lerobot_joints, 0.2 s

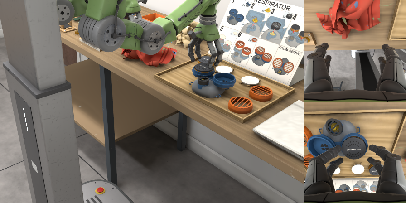R joints -5 -22 80 54 122 146 32, 476 -167 104, 0 0 -100, -7 100 0, 67, tips 19 -41 146, 18 42 146, -18 41 147, -18 -41 147. L joints -9 -56 93 80 105 164 -156, 357 153 146, 0 0 -100, 0 -100 0, 126, tips 18 74 147, 18 -74 147, -18 -74 147, -18 74 147. Torso joints 745. Base. Camera -506 -1108 716, 53 68 -51, 79 -61 0
{"right_j1.pos": -4.6, "right_j2.pos": -21.9, "right_j3.pos": 79.7, "right_j4.pos": 54.0, "right_j5.pos": 121.6, "right_j6.pos": 145.7, "right_j7.pos": 32.1, "right_grip.pos": 53, "right_thumb_x.pos": 18.5, "right_thumb_y.pos": -41.0, "right_thumb_z.pos": 146.4, "right_index_x.pos": 18.4, "right_index_y.pos": 41.7, "right_index_z.pos": 146.5, "right_middle_x.pos": -18.4, "right_middle_y.pos": 41.3, "right_middle_z.pos": 146.7, "right_ring_x.pos": -18.4, "right_ring_y.pos": -41.3, "right_ring_z.pos": 146.7, "left_j1.pos": -9.1, "left_j2.pos": -55.5, "left_j3.pos": 93.3, "left_j4.pos": 80.5, "left_j5.pos": 105.3, "left_j6.pos": 164.4, "left_j7.pos": -155.6, "left_grip.pos": 100, "left_thumb_x.pos": 18.4, "left_thumb_y.pos": 74.0, "left_thumb_z.pos": 146.6, "left_index_x.pos": 18.4, "left_index_y.pos": -74.1, "left_index_z.pos": 146.5, "left_middle_x.pos": -18.4, "left_middle_y.pos": -74.1, "left_middle_z.pos": 146.5, "left_ring_x.pos": -18.4, "left_ring_y.pos": 74.1, "left_ring_z.pos": 146.5, "t1.pos": 745.0, "forward.pos": 0.0, "left.pos": 0.0, "turn_left.pos": 0.0}

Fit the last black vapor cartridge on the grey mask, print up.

{"right_j1.pos": -7.9, "right_j2.pos": -10.7, "right_j3.pos": 73.8, "right_j4.pos": 48.3, "right_j5.pos": 122.0, "right_j6.pos": 145.1, "right_j7.pos": 35.8, "right_grip.pos": 56, "right_thumb_x.pos": 18.5, "right_thumb_y.pos": -44.0, "right_thumb_z.pos": 146.4, "right_index_x.pos": 18.4, "right_index_y.pos": 43.7, "right_index_z.pos": 146.5, "right_middle_x.pos": -18.4, "right_middle_y.pos": 43.3, "right_middle_z.pos": 146.7, "right_ring_x.pos": -18.4, "right_ring_y.pos": -43.3, "right_ring_z.pos": 146.7, "left_j1.pos": -9.0, "left_j2.pos": -55.3, "left_j3.pos": 93.3, "left_j4.pos": 80.2, "left_j5.pos": 105.4, "left_j6.pos": 164.4, "left_j7.pos": -155.7, "left_grip.pos": 100, "left_thumb_x.pos": 18.4, "left_thumb_y.pos": 74.0, "left_thumb_z.pos": 146.6, "left_index_x.pos": 18.4, "left_index_y.pos": -74.1, "left_index_z.pos": 146.5, "left_middle_x.pos": -18.4, "left_middle_y.pos": -74.1, "left_middle_z.pos": 146.5, "left_ring_x.pos": -18.4, "left_ring_y.pos": 74.1, "left_ring_z.pos": 146.5, "t1.pos": 744.9, "forward.pos": 0.1, "left.pos": 0.0, "turn_left.pos": 0.0}
